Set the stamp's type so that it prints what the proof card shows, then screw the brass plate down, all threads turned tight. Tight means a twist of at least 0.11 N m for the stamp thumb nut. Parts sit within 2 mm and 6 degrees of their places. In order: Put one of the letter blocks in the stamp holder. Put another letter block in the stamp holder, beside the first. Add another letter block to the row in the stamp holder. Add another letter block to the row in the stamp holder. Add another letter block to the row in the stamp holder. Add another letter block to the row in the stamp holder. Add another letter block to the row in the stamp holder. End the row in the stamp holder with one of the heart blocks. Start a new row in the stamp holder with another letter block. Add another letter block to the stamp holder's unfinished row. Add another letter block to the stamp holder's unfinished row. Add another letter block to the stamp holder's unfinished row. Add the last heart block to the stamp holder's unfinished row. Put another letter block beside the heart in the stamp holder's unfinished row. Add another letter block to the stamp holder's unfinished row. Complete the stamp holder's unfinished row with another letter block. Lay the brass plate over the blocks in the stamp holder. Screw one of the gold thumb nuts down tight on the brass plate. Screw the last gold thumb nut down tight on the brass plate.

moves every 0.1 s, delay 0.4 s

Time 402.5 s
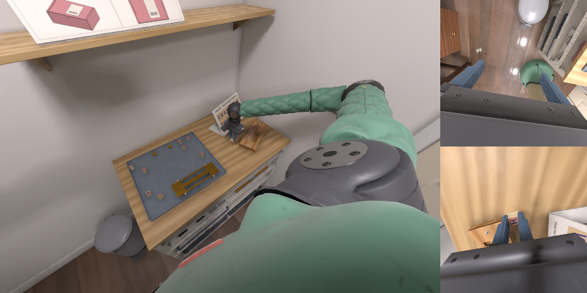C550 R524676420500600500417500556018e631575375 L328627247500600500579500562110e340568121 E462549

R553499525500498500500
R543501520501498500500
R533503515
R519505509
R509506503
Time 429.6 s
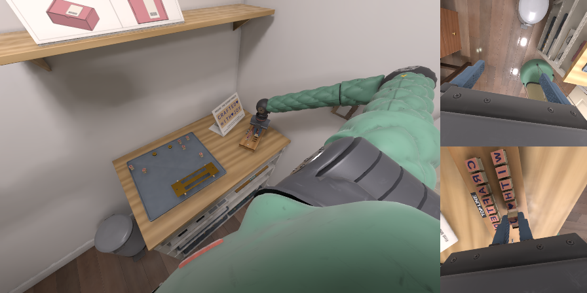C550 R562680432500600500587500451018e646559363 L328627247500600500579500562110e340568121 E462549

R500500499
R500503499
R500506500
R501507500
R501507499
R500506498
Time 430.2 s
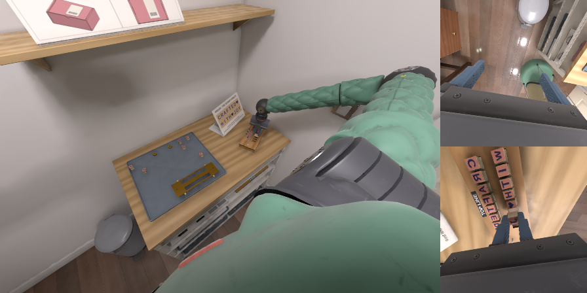C550 R562680432500600500587500451018e646559364 L328627247500600500579500562110e340568121 E462549

R500504498
R500503499
R500503499
R500504499
R500503499
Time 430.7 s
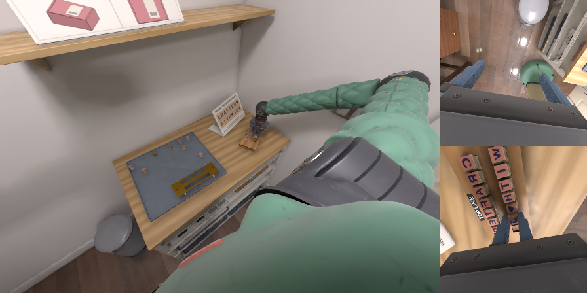C550 R562684432500600500587500451018e645563364 L328627247500600500579500562110e340568121 E462549

hold
hold
R501499499500500500510
R501499499500500500509
hold
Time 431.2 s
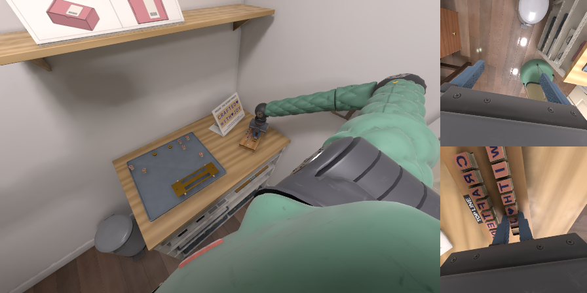C550 R562687432500600500587500451018e645565364 L328627247500600500579500562110e340568121 E462549

hold
R500497499
R500495499
R500490499
R499484498
R494481497500499500506
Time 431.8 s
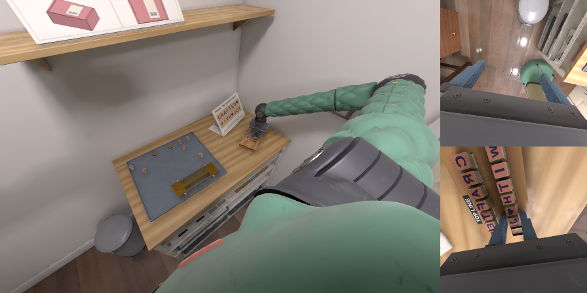C550 R562687432500600500587500451027e645565364 L328627247500600500579500562110e340568121 E462549

R486482494500498500500
R475487490500496500500
R462493485500493500500
R451497481500489500500e485537509
R444498478500485500500e480543511
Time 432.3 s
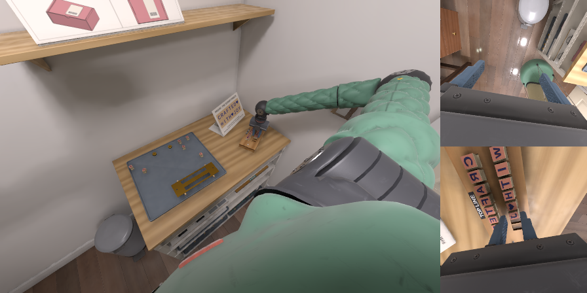C550 R561681432500600500588500452027e645561364 L328627247500600500579500562110e340568121 E462549

R439498477500481500500e476547512
R440499476500478500500
R439499476500475500500
R440499476500473500500
R440498476500472501500
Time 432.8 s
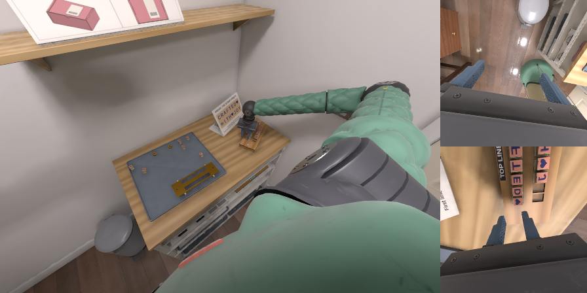C550 R538678424500600500595500468033e640574367 L328627247500600500579500562110e340568121 E462549

R439498476500471501500
R439499477500470500500
R438499476501470500500e446534516
R439499477501471500500e445529515
R439499476500471500500e443527514
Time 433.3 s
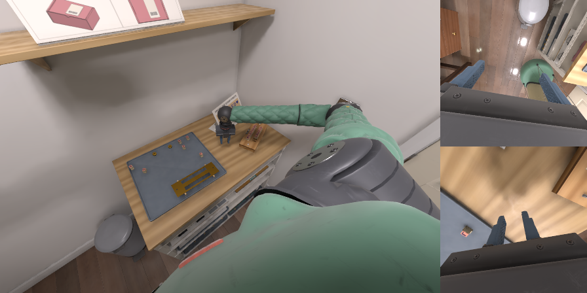C550 R505678412500600500599500515033e623598374 L328627247500600500579500562110e340568121 E462549

R441499477500471500500e443523512
R439498476500470501500
R440498477500471501500
R440499477500471500500
R439499476500471500500
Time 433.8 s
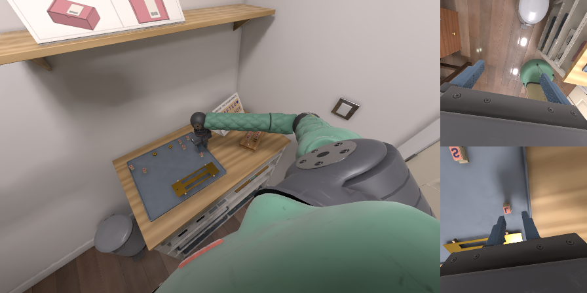C550 R472678399501600500576499565033e597615381 L329627247500600500579500562110e341567121 E462549

R439499476500472501500
R441499477500474501500
R440498477500477500500e433501501
R442498478500481500500
R444498479500484501500
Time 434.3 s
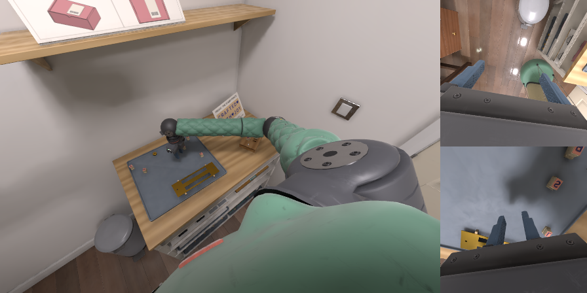C550 R438678387500600500529500596033e565623386 L329627247500600500579500562110e341567121 E462549

R449500480500488501500
R461502484500492501500
R474504490500495501500
R486506494
R496506498
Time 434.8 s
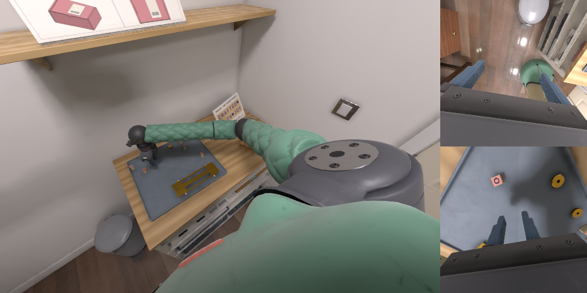C550 R406678375500600500489500599033e532625386 L329627247500600500579500562110e342567121 E462549

R500504499
R501502499
hold
hold
hold
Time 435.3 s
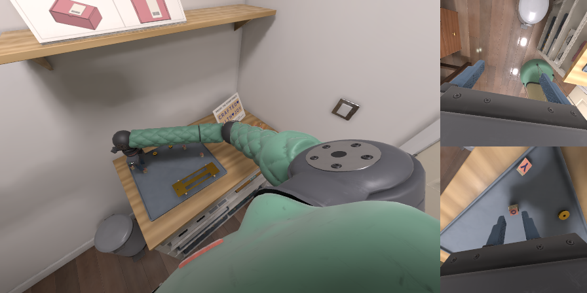C550 R393681370500600500480500598033e519626383 L330627247500600500579500562110e342567121 E462549

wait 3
R503499500
R503499501
hold
hold
R501502499
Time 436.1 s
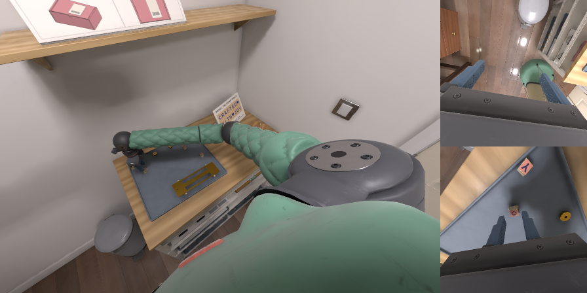C550 R392682370500600500480500598033e519626382 L330627247500600500579500562110e342567121 E462549

R501507499
R501513500
R501516500500500500495
R501514500
R501510500
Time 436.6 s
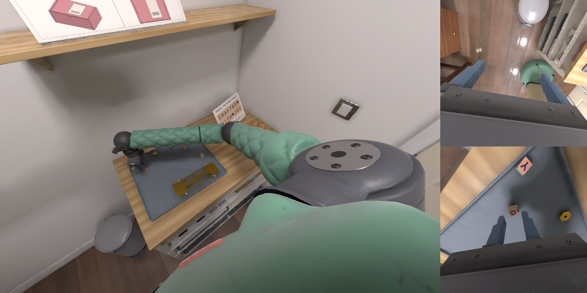C550 R393683370500600500480500598033e519626382 L330627247500600500579500562110e342567121 E462549

hold
R502500500
R502498500501500500481
hold
hold
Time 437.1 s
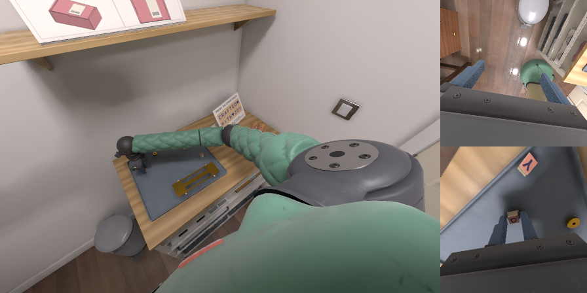C550 R393690370500600500480500598028e519629380 L330627247500600500579500562110e342567121 E462549

R501499500
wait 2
R501495500
R502490500
R502478500e495491506
R504469501e497487508
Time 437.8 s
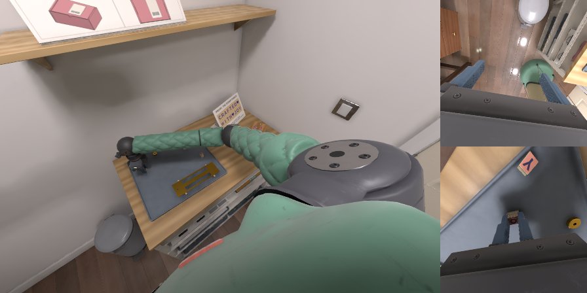C550 R393691370500600500480500598018e519629380 L330627247500600500579500562110e342567121 E462549

R511468503499499500500
R521475506499498500500
R535486512500497500500
R546493516500496500500
R555498519500495500500
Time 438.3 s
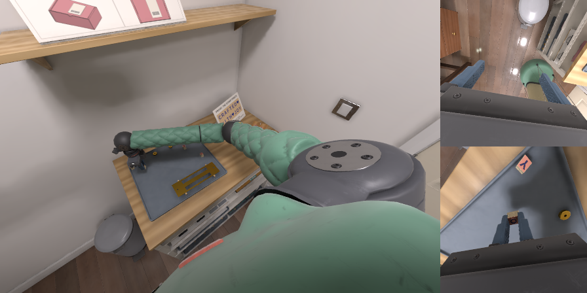C550 R394681371500600500480500598018e520626383 L330627247500600500579500562110e342567121 E462549

R559499520500494500500
R561499521499492500500
R562499521499491500500e555483508
R562499521500490499500
R562499521500489499500
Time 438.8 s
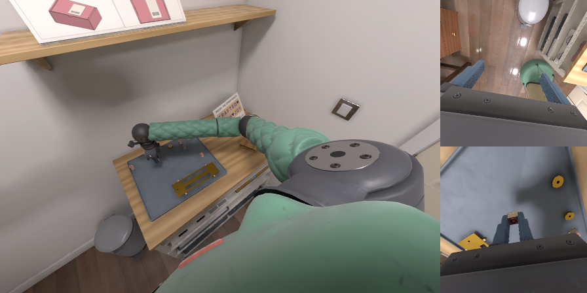C550 R416676378500600501473499596018e540622388 L330627247500600500579500562110e342567121 E462549

R561499521500489500500
R562499522500490500500
R563499521500489500500
R562499521500489500500
R561499521500489500500
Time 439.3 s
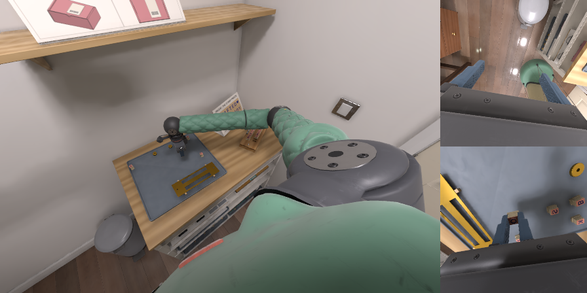C550 R449676389500600500456500590018e572612391 L329627247500600500579500562110e341567121 E462549

R562499521499489500500
R561499521499489500500e543469488
R561499521500489499500e541468487
R561499521500489500500e538469485
R562500521500489500500e537470483
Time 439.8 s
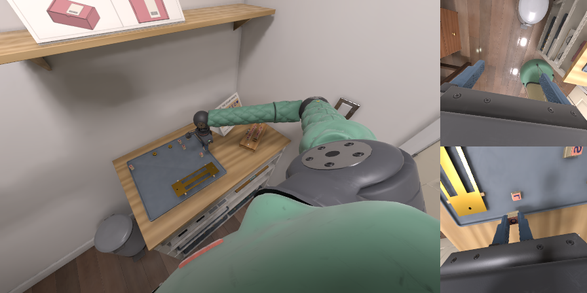C550 R482676401500600500438500578018e603598387 L329627247500600500579500562110e341567121 E462549

R561499521500490500500e533470483
R561499521500491500500
R562498521500491500500
R559498520501492500500
R559499520501493500500
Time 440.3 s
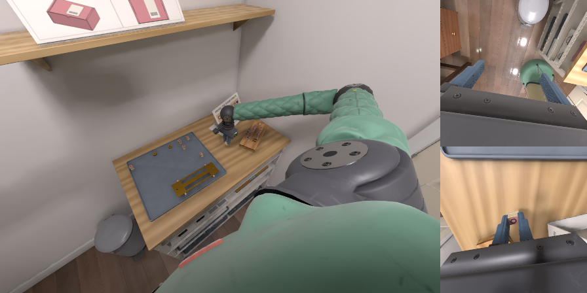C550 R515676412500600500423500564018e626580378 L328627247500600500579500562110e340567121 E462549

R555499519500495500500
R546501515500497500500
R534503511500498499500
R519505506
R510505503
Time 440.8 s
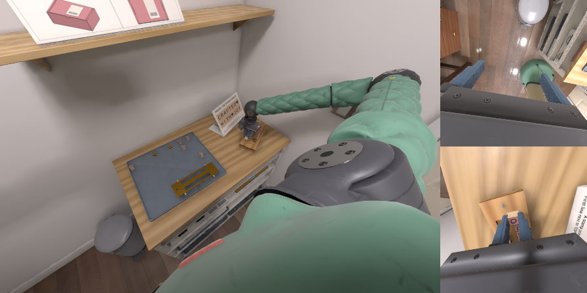C550 R547676424500600500414500551018e642563367 L328627247500600500579500562110e340568121 E462549

R504504500501499500500
R501501498
R500499498500500500500
hold
hold
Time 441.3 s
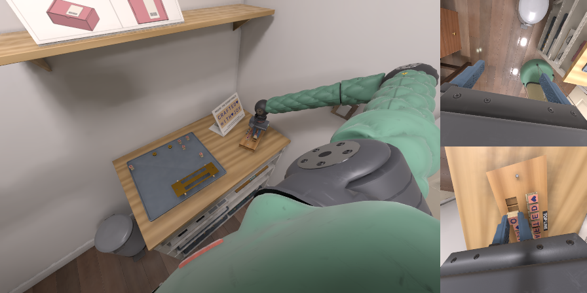C550 R560679428500600500413500549018e645557364 L328627247500600500579500562110e340568121 E462549

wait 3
R499499498
hold
hold
R500498499
hold
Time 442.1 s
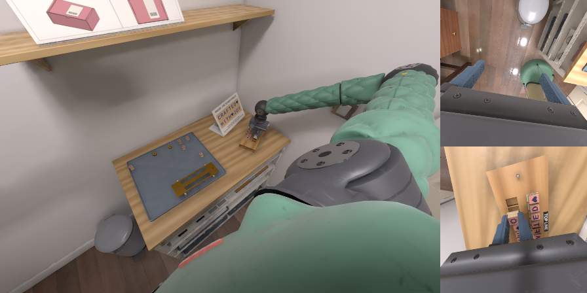C550 R560679428500600500413500549018e646557364 L328627247500600500579500562110e340568121 E462549

hold
R500501499
R500505499
R500508499
R500508499
R500507499
R500505499
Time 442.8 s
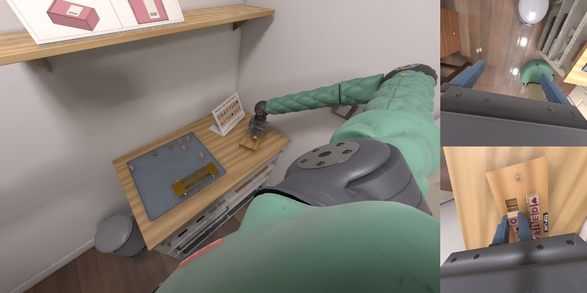C550 R559680428500600500413500549018e645558364 L328627247500600500579500562110e340568121 E462549

R500504499
R500503499
R500503499
R500503499
hold
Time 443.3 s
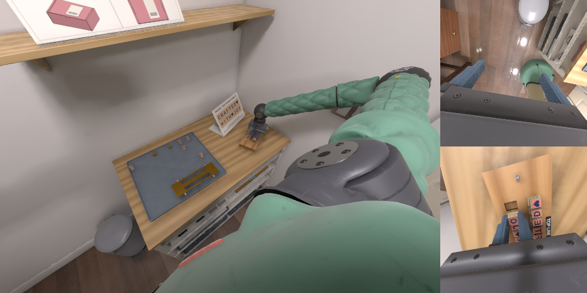C550 R559685428500600500413500549018e644560365 L328627247500600500579500562110e340568121 E462549

hold
R501499499
hold
R500499499500500500510
R500499499500500500509
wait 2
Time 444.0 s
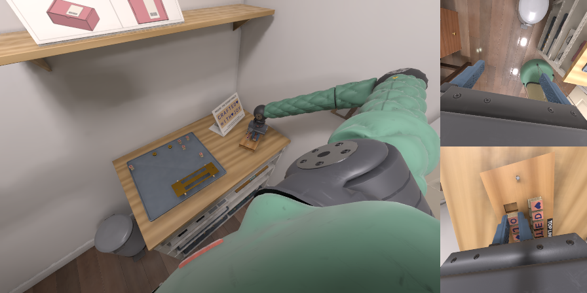C550 R559687428500600500413500549018e644561366 L328627247500600500579500562110e340568121 E462549

hold
R500496499
R500493499
R500487499
R498482498500500500506
R490481496
